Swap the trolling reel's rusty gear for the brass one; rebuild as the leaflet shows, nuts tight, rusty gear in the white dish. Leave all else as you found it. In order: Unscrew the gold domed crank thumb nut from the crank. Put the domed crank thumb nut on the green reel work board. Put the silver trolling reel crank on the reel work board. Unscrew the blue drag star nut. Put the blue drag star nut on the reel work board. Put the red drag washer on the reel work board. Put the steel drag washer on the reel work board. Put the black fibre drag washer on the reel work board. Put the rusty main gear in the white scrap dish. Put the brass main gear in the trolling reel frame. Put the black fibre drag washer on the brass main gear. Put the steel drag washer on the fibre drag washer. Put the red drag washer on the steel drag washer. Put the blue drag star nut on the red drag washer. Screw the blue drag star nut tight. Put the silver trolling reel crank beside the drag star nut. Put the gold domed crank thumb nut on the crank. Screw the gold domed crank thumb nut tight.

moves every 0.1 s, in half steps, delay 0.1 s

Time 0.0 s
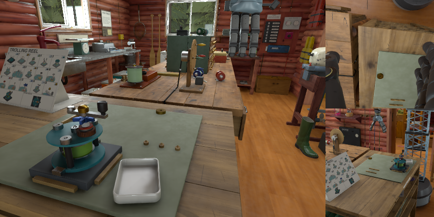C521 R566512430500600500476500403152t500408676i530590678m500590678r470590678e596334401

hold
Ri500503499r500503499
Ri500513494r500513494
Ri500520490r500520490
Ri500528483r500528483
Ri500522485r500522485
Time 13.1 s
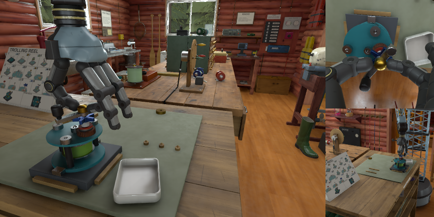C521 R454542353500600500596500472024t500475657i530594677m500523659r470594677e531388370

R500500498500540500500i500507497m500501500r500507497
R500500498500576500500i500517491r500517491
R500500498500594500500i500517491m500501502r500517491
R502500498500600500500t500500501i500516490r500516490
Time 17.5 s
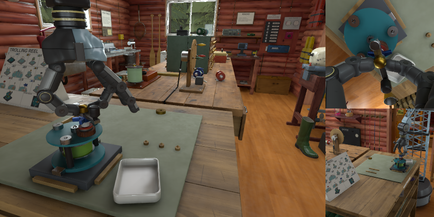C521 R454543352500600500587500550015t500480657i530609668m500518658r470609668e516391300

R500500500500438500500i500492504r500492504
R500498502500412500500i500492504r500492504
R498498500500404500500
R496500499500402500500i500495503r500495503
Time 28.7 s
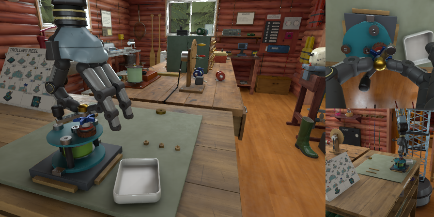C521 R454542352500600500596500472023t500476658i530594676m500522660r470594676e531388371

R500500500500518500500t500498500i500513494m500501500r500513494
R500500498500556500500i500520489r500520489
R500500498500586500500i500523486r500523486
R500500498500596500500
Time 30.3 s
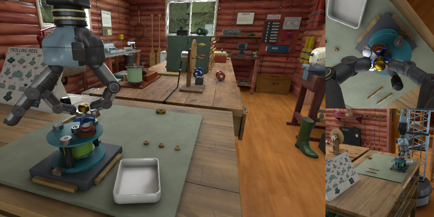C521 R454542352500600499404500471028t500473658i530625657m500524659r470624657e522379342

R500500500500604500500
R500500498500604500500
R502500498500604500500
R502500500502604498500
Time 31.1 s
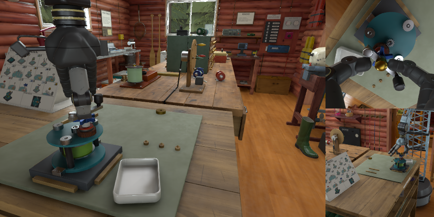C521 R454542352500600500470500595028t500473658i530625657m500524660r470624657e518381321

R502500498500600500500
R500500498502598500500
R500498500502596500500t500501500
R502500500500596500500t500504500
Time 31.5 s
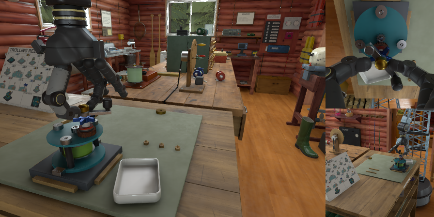C521 R454542352500600500542500591028t500473658i530625657m500524660r470624657e517384312

R502500500500596500500t500505500e496524453
R502502498500574500500
R498500498502536500500t500504500
hold
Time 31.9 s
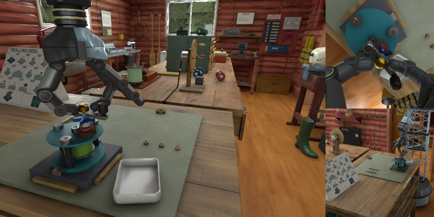C521 R454542352500600500586500551024t500477658i530625657m500524660r470624657e516388303

Rt500503500
Rt500498500m500499500
Rt500501498i500497503m500495498r500497503
Rt500504497i500493506m500490496r500493506
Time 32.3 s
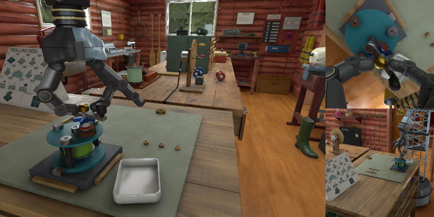C521 R454542352500600500587500550022t500478658i530625657m500524660r470624657e516389302

Rt500507496i500493506m500488494
Ri500492506m500491496r500492506
R500498500500478500500t500507497i500492506m500490496r500492506
R500498502500442500500i500492506r500492506
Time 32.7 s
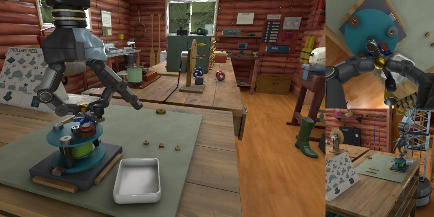C521 R454542352500600500586500552016t500480656i530616664m500519658r470616664e516389302

R500498502498414500500t500507497i500492505r500492505
R500498502498404500500i500492505m500489496r500492505
R498498502500402500500i500492505r500492505
R496498501500402500500i500492505r500492505
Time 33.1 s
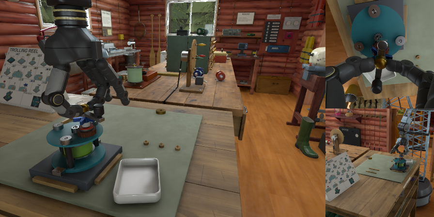C521 R455542352500600500540500592016t500480657i530607670m500520658r470606671e517385309

R496498499500400500500
R496498499498398500500
R496498499498396500500
R496498497500394500500
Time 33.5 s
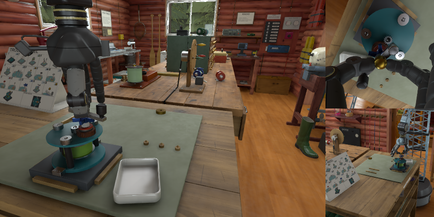C521 R455542353500600500467500595016t500481657i530600674m500520659r470600675e518382318

R496498497500394500500
R497498495500394498500
R497498495500394498500
R497498494500394500500
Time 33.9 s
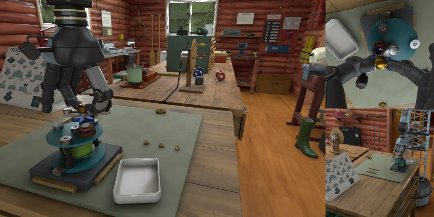C521 R455542353500600501410500544016t500481657i530600675m500520659r470600675e519379329

R497498494498394500500
R499498494498394498500
R499500494500394498500
R501500492500394500500
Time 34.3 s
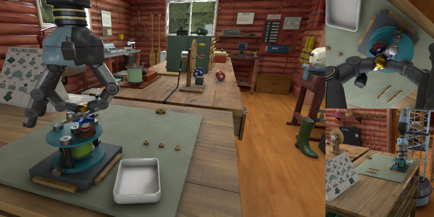C521 R454542353500600500405500468016t500480657i530600675m500520659r470600675e521379340

R501498492500394500500
R503500492500394498500
R503500492500394498500
R505498495500394500500
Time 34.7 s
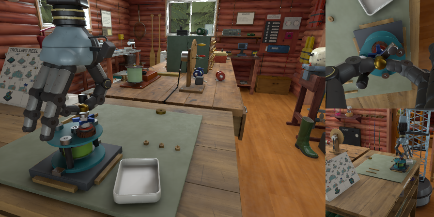C521 R454542352500600500456500410016t500480657i530600675m500519659r470600675e524380350

R505498495500396500500e513506538
R506500497500398500500
R506500497502398500500
R506500499502398500500
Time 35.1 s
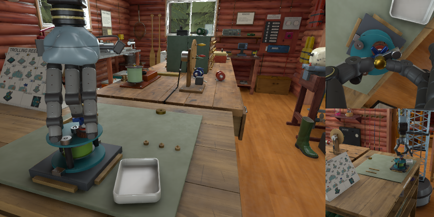C521 R454542352500600500530500405016t500480657i530600675m500519659r470600675e526382359

R506500499500400498500t500507497i500499500m500491496
R506500501500402498500t500503499m500496499
R506500503500404500500t500499500i500501500m500500501
R504500503500428500500i500501500m500501500
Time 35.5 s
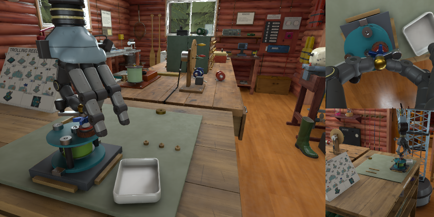C521 R454542351500600500586500450017t500479658i530599675m500520659r470600675e529386367

R504500503500466500500
Rt500499499m500501499
Rt500498499m500502499
Rt500497499m500503499
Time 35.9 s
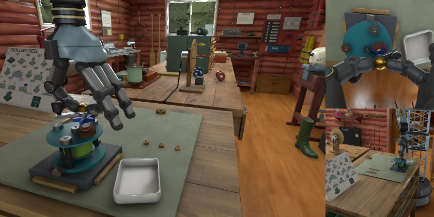C521 R454542352500600500596500472020t500477658i530600675m500521659r470600675e531388371

Rt500497500m500503500
hold
Rt500499500
hold
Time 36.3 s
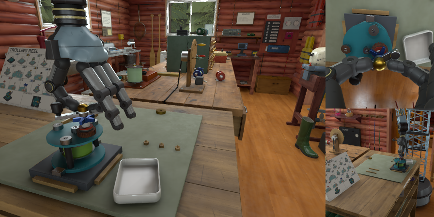C521 R455542352500600500596500471026t500475657i530600675m500524659r470600675e531387371

R500500500500512500500
R500500500500548500500
R500500498500580500500
R499498496500596502500
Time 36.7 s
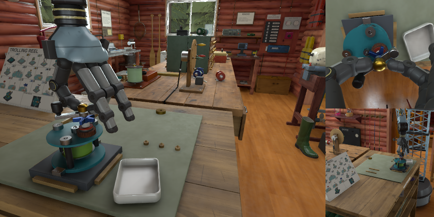C521 R455542352500600500587500450026t500474657i530600675m500524659r470600675e530387369

R498498498500600502500i500510494m500500501r500510494
R500498498500600500500t500499501i500517489r500517489
R500498500500600500500i500517488r500518487
R498496500500600500500i500514489r500513490
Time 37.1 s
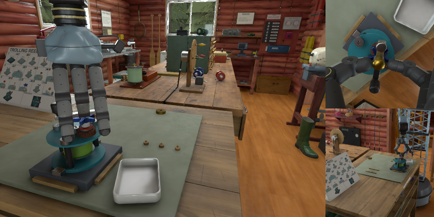C521 R454542352500600500531500405027t500474657i530611668m500524660r470611668e527383361

R500498500500602500500i500510492r500510492
R500498500500606500500
R500498500500608500500i500503497r500504497
R498498500500610500500i500501499
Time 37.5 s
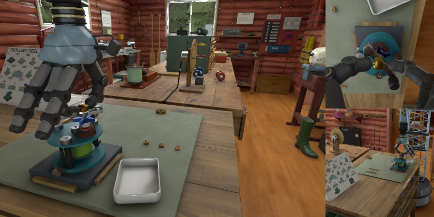C521 R454541352500600500455500411027t500473658i530624658m500524660r470623658e524380351

R500498500500610500500i500501499r500501499
R500498500500610500500i500504496
R500498500500610500500
R500498500500610500500r500502498
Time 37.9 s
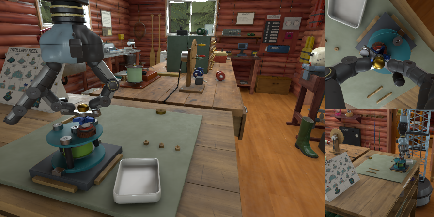C521 R454541352500600500404500472027t500473658i530622659m500524660r470623659e522378341

R502500500500610500500i500503498
R502500500500610500500
R502500498500608500500
R502498498502608500500
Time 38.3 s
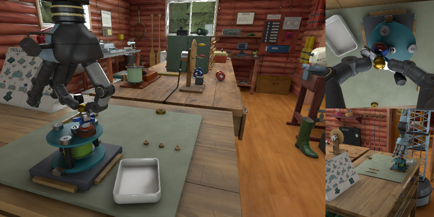C521 R454541352500600500414500551027t500473658i530624658m500524660r470623659e520379331

R502498500502606500500
R500498500500604500500
R500498500500602500500
R502498500500602500500
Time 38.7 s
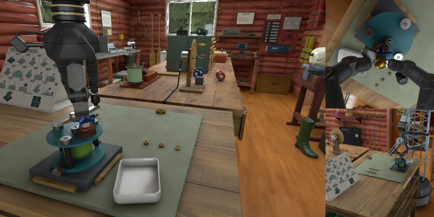C521 R454540352500600500466500594027t500473658i530625657m500524660r470623659e518380320

R502498498502600500500
R502500498502600500500
R502500498500598500500e497520449
R500500500500596500500
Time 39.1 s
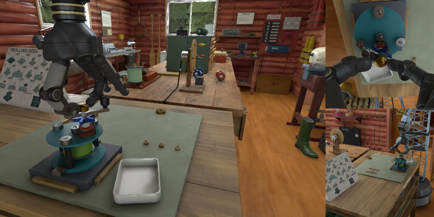C521 R454540352500600500548500588027t500473658i530625657m500524660r470623659e517383310

R500498500500594500500e497526449
R502498500502592500500
R502500498502592500500t500503500m500498500r500502498e500530445
R502500498500596498500t500505500m500496500e501558423
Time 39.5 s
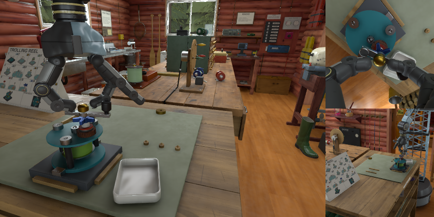C521 R454540352500600500593500536027t500473658i530625657m500524660r470623659e517388300

R502500498500592498500t500505500m500496500e505576408
R499500496502558500500t500499500m500496501e505554438
Rm500496501
R501500504500502500500m500495500
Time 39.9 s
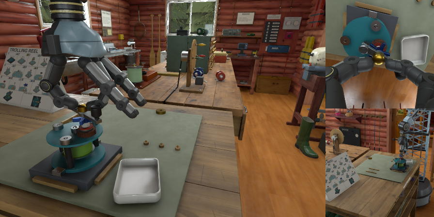C521 R454539351500600500599500484020t500476658i530625657m500519660r470622660e518399285

Rt500499500m500495500
Rm500495500
Rt500503499i500499501m500497498
Rt500507497i500494505m500491494r500499500
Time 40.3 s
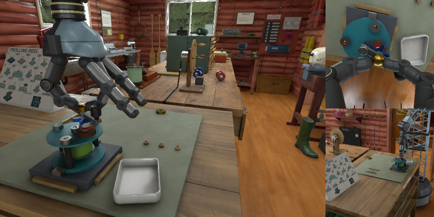C521 R455539352500600500599500484017t500475658i530625657m500516661r470622660e518400285

R500502502500478500500t500511495i500493506m500485491r500496504e497482522
R500500502500438500500t500507497i500492506m500490494r500494505e495444562
R500500502498410500500i500492506m500490495r500496503e496422600
R498500502498402500500i500492506m500489494e500432599
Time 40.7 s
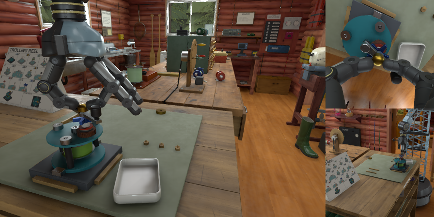C521 R455539352500600501600500504015t500477657i530618662m500515660r470617664e517394290

R496498501498402500500i500492505m500488494r500497502
R496498501500402500500t500507497i500492505m500487493r500496502
R494500499500402500500i500492505r500495503
R494500499498400500500i500493504m500485492r500494504
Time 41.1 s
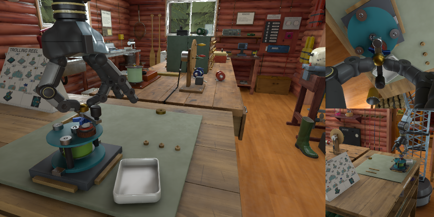C521 R455539352500600501566499575015t500478657i530607670m500516660r470611668e517384306

R494500499498400500500t500507496i500493504m500484491r500492505
R492500497498398502500i500494503m500483490r500493504
R492500497500394500500t500508496i500495502m500482490r500495503
R493498495500394500500i500496502r500495502
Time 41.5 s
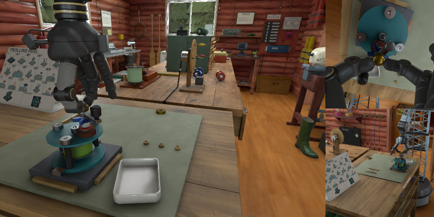C521 R455539353500600500498500600015t500478657i530599674m500517660r470603672e518380316

R493498493498394500500i500497502r500495502
R493500493498392500500r500496502
R495500491498390500500i500498501r500496502
R495500491500388500500
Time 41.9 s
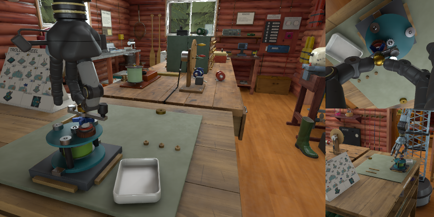C521 R454539353500600500428500569015t500479657i530596676m500517660r470598675e519378327

R495500489500388500500
R497500490500388500500
R499500490498388498500
R501500490498388498500
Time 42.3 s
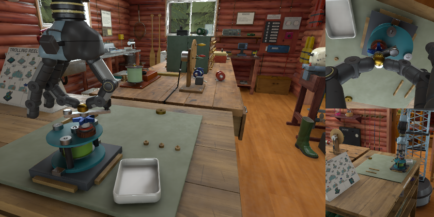C521 R454539353500600500400500495015t500478658i530595676m500516660r470596676e521377337

R503500490500388500500
R505500493500388500500
R505500493500392498500
R507500495500394498500
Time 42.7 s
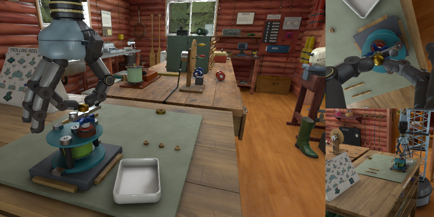C521 R453539352500600500436500423014t500478658i530595676m500515660r470596676e524378348

R506500497500394498500
R506500499500394498500
R506500499500396498500
R506502501500398500500
